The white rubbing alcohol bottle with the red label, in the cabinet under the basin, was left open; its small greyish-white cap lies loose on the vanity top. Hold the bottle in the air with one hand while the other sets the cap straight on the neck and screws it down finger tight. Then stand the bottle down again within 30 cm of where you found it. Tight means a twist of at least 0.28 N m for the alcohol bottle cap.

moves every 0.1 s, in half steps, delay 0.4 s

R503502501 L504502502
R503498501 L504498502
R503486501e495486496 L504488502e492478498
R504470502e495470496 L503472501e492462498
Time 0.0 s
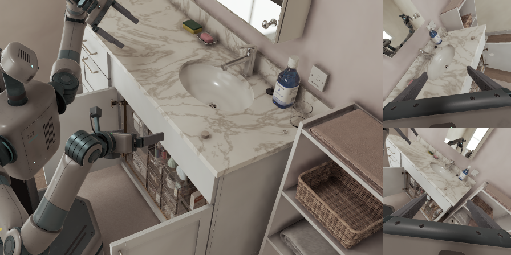C541 R480726502548547575588470463128e410766428 L455735664582556491466536413128e387757731

R504454502e495454496 L503456501e490446499
R504442502e496444498 L501444502e486436496
R503438501e497438499 L504438502e485430495
R503442501e496444498 L504442502e488436495
R503454501e494452497 L504452502e492444498
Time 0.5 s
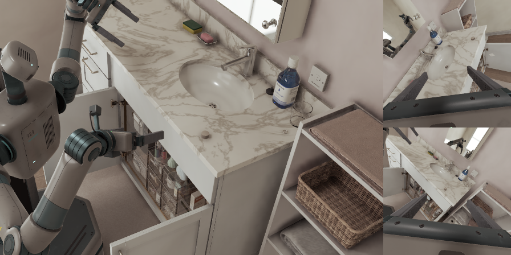C541 R480723502548546575588469463128e411761428 L455732664582556491466536413128e387752730

R504456502e494456494 L503458501e493448500
R504452502e494452494 L503452501e492444498
R503452501e493452495 L504454502e493444500
R503452501e493450495 L504452502e492442498
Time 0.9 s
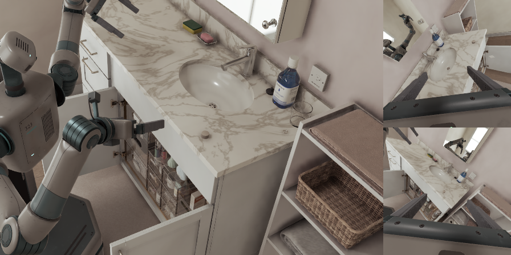C541 R480712502548547575588470463128e411751429 L455721665582556491466536413128e386742730

R504454500e493452495 L504454502e493444500
R505460501e492456493 L504460502e497450499
R504472502e492470493 L504474502e498464501
hold
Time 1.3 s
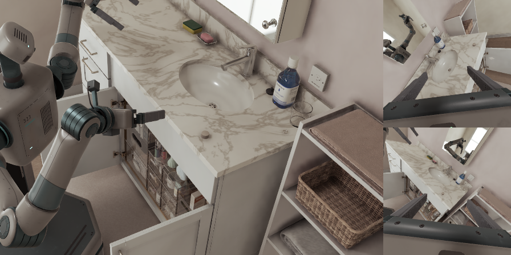C541 R480703502548547575588470463128e411742428 L455712664582556491466536413128e386733730

hold
hold
hold
L510508494497504502500
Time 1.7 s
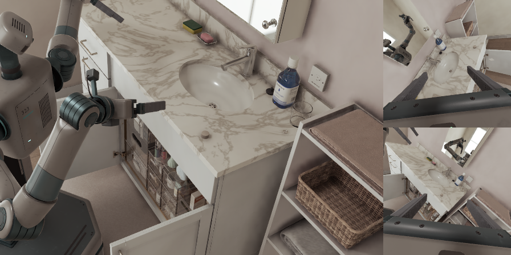C541 R480697502548547575588469463128e411736428 L455706664582556491466536413128e387727731

L521520484493510504500
L541538467487520505500
R505502501 L556552454482528506500e602562506
L565560444481532507500e584568505
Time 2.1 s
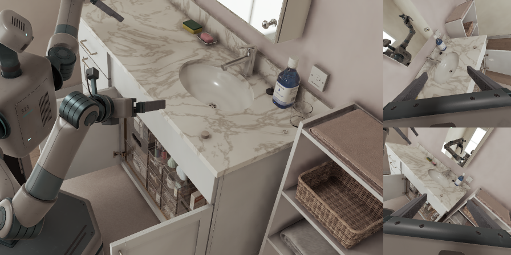C541 R480696502548547575588469463128e411736428 L456706664582556490465536413128e388727731

L564560442482532508500e525554507
L561562442480534509500e484540505
L563564441477534509500
L566566439477536509500
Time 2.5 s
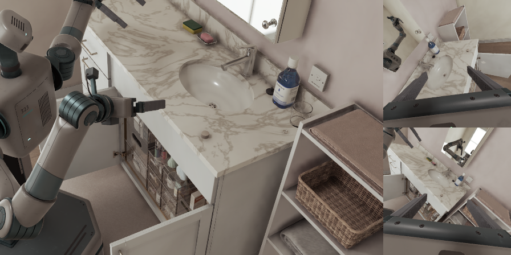C541 R480696502548547575588470463128e410736428 L464713657578557473451527417128e403738732

L571568438477536509500
L573568435477538509500
L571566431476536507500
L573562426476536507500
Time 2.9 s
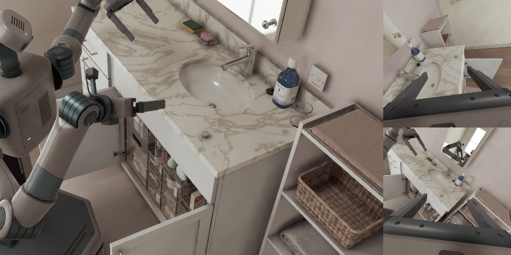C541 R480696502548546575588469463128e410736428 L475724646566556450434513426128e401745733

L574562420476536507500
L579560417478536506500
L579562417478534506500
L578558416478534506500
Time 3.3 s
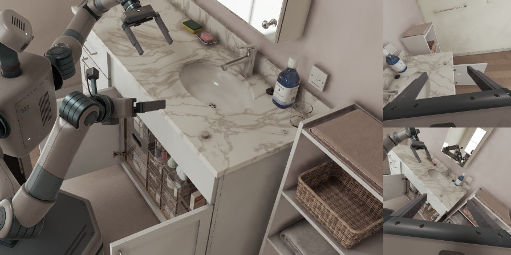C541 R480696502548547575588469463128e410736428 L487735633550550429418501443128e405748732

L577556414478532506500
L576552412479530503500
L576550408480526502500
L575546406482524501500
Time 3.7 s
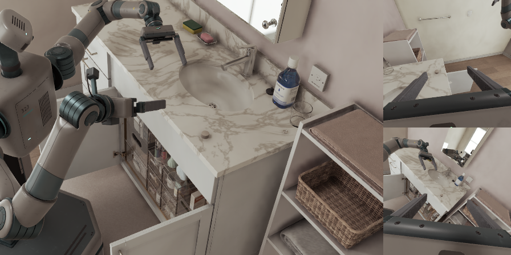C541 R480696502548547575588469463128e410736428 L500745618530541414408491463128e422748729

L574544404483522503500
L574540404485522502500
L572536401485520502500e613526416
L571530399484516500500e606524411
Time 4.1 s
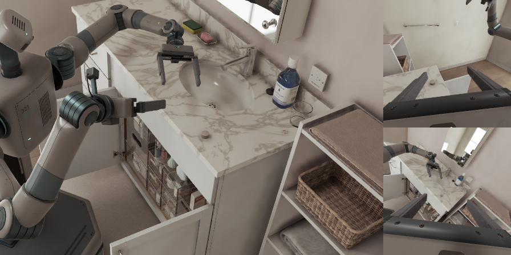C541 R480696502548547575588469463128e410736428 L513753602513531406403486482128e443749720

L569528396486512499500
L568524394487510498500
L567522392487508498500
L566518390488506500500
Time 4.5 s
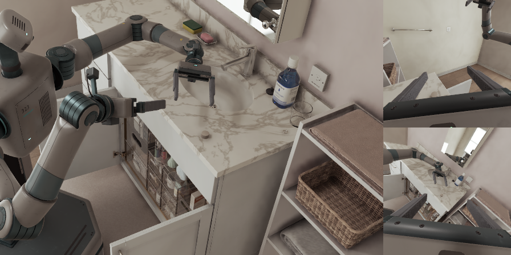C541 R480696502548547575588469463128e410736428 L526760584500522402401484497128e463754706

L565514389490502499500
L563512385490500499500
L562510383490496499500
L559506383492494498500
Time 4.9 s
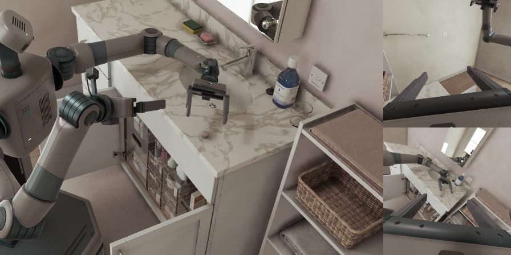C541 R480696502548547575588469463128e410736428 L538763565494514401401485504128e479760688

L557504382492492498500e541510391
L554500381492488498500
L553500379492486498500
L550498379494484497500
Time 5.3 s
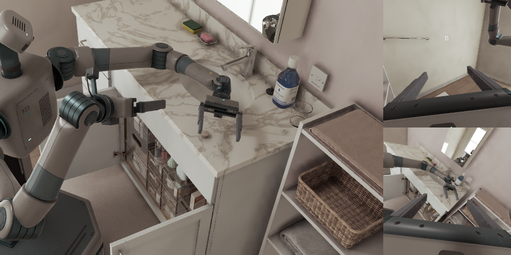C541 R480696502548547575588469463128e410736428 L548765544494508401401486505128e490765668

L549496377495482499500
L546494376495480499500
L544494376494478501500
L540496378494476501500
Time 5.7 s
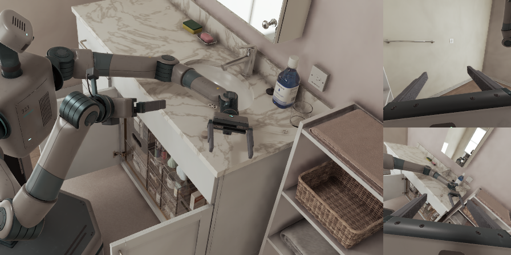C541 R480696502548547575588470463128e410736428 L557764522500504400401488499128e496767648

L537496377492474502500
L533498377492470502500
L529502375491468505500
L521510377491466508500
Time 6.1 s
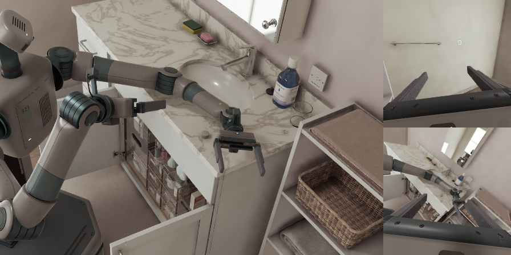C541 R480696502548547575588470463128e410736428 L565764500512500401401487489128e498768628

L516516380487466510500
L504530394485464513500
L489542409481462515500
L471560445479462516500
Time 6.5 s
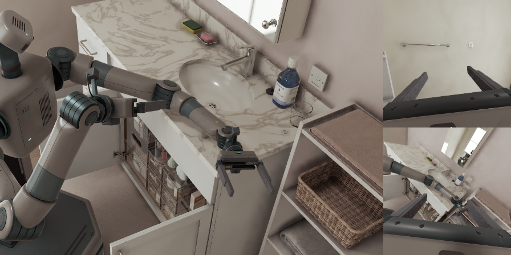C541 R480696502548547575588470463128e410736428 L570764477528496404405484472128e496771607

L452570484478464515500
L441576530480464514500e426658496
L436572560483466510500e419662516
L434568582486468508500e420648533
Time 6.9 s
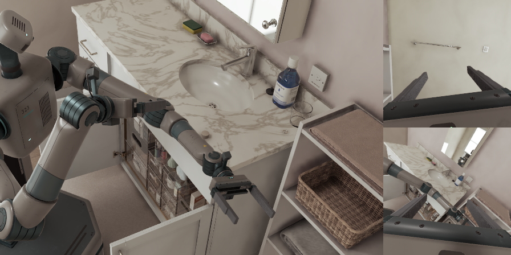C541 R480697502548547575588470463128e411735428 L568771460548490413415473456128e488782589

L435562595491470505500e423630542
L436558601495470503500e425612546
L438556605498470504500
L439556607499470503500
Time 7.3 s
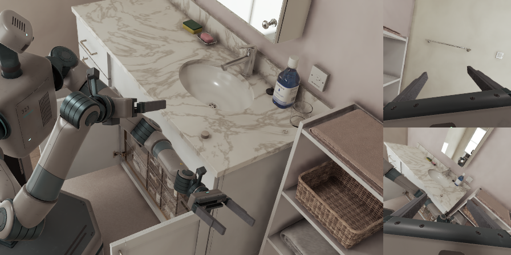C541 R480696502548547575588470463128e411735428 L556785467566487426428462443128e476809593

L443554609501468502500
L444554611504466502500
L445554613506466503500
L448558613509464504500
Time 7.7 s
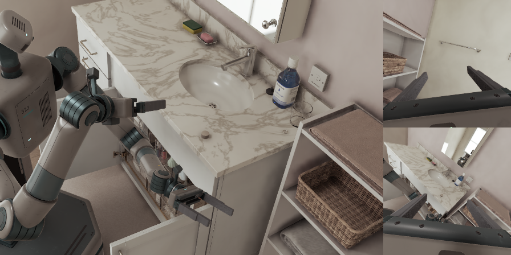C541 R480696502548547575588470463128e411735428 L544795484578488439440459431128e463827603

L451560616509464504500
L453562615511462503500
L454564617512460505500
L458568615513460506500
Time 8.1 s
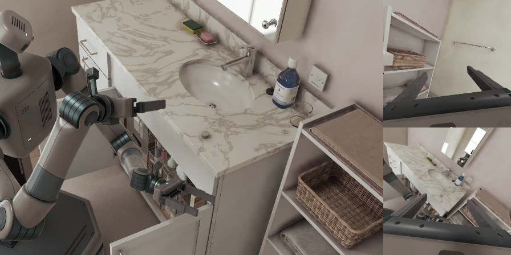C541 R480696502548546575588470463128e411736428 L534805504589492456456461419128e450839610

L459572614514460508500
L463576612515460510500
L465582608516458512500
L470586605517458513500
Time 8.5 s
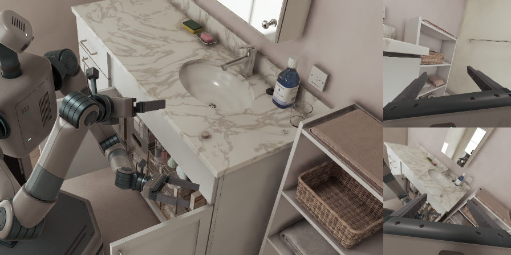C541 R480696502548546575588469463128e411736428 L525816524597498477477466409128e436848616

L475592600517460513500
L480596597516460516500
L482600593516460516500
L486604589515462519500
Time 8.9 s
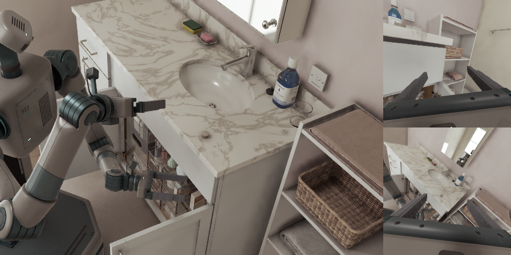C541 R480696502548547575588469463128e411736428 L518829543600506501502475403128e424853619

L490612582514464520500
L494612577512466521500
L496610569512468521500e489500476
L497590555510474517500e499498478
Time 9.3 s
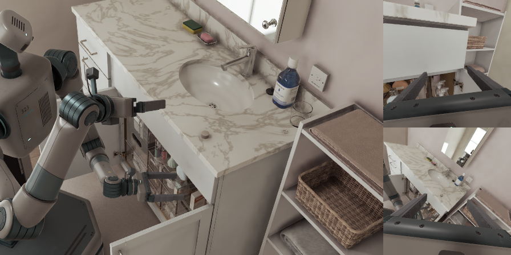C541 R480696502548547575588469463128e411736428 L515847560596514525527486405128e415855618

L500564539506480515500
L500538523
hold
hold
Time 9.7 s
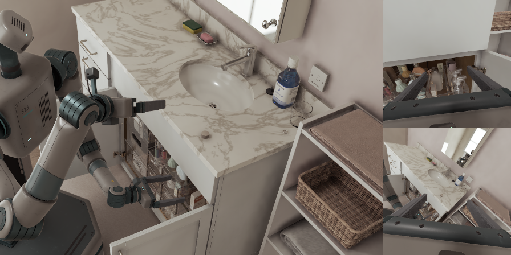C541 R480696502548547575588469463128e411736428 L514865572587521545546497411128e412856616

hold
hold
hold
L503504501
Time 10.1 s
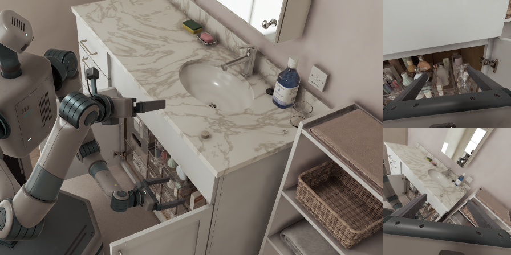C541 R480696502548547575588469463128e411736428 L513869575584524549551500414128e412855615

hold
L504504500
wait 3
L505512509502498499460
L510524517502494499460
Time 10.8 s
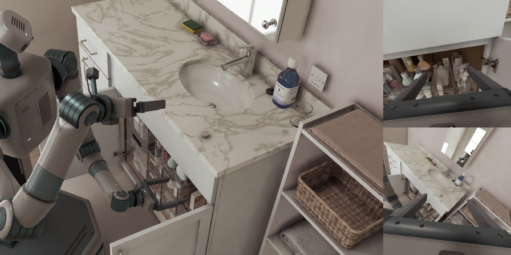C541 R480696502548547575588469463128e411736428 L514870575584524549551500414128e413855614

L520544530502490499460
L528560541502486496460
L537572552502484496467
L547572561502484496500
L555564563502488499500
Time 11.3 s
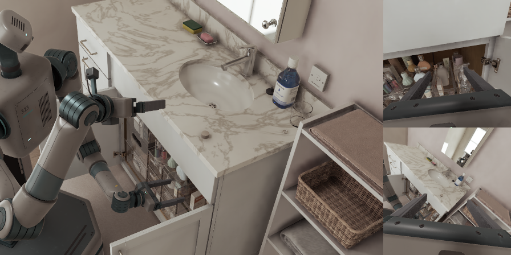C541 R480696502548547575588469463128e411736428 L515872577583523551552500415079e414855614

L559552563500492500500
L567540563500494500500
L570532561
L575526558
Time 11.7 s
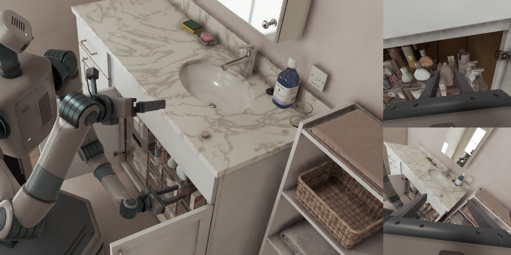C541 R480696502548547575588469463128e411736428 L521883586578520559560500420046e419854613

L575524558
L575522558
L576522560
L573522559
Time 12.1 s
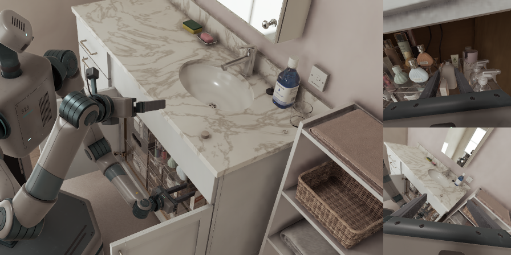C541 R480696502548547575588469463128e411736428 L533890597576519562563500423046e428851615

L568520553
L555518542
L539512531
L521508516
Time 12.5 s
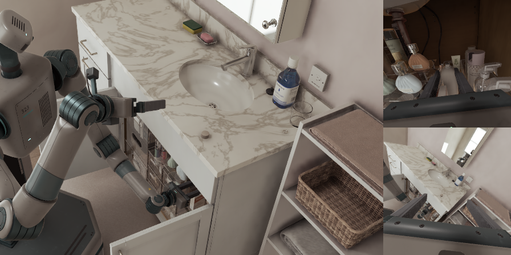C541 R480696502548547575588469463128e411736428 L546893608576519562563500423046e437848617

hold
hold
hold
hold
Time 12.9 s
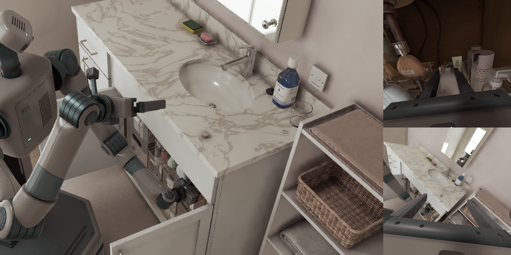C541 R480696502548547575588469463128e410736428 L555895615576519562563500422046e443845618

hold
hold
L501506502
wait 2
L502502499
hold
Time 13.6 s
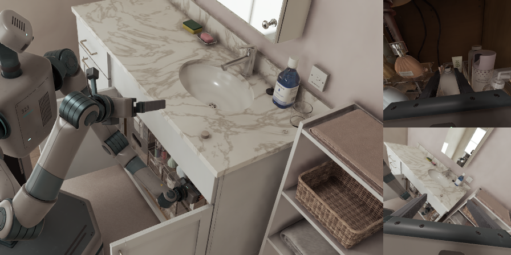C541 R480696502548547575588469463128e410736428 L555896615576519562563500422046e443845618

hold
L507506505
L515508510
L525510520
L535510524
L540512530498502501500
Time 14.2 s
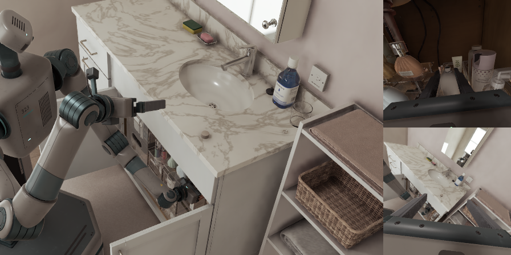C541 R480696502548547575588469463128e411736428 L555896615576519562563500422046e443845618

L541514532
L541514532
L539514531
L533512525
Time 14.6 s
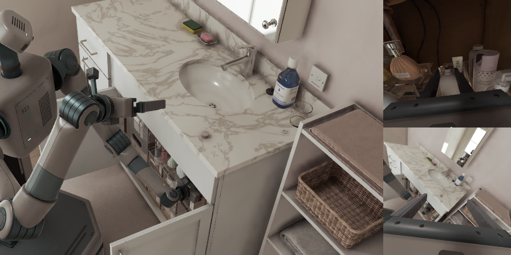C541 R480696502548547575588469463128e410736428 L560897619576519562563500422046e447842617

L524510518
L515508510
hold
hold
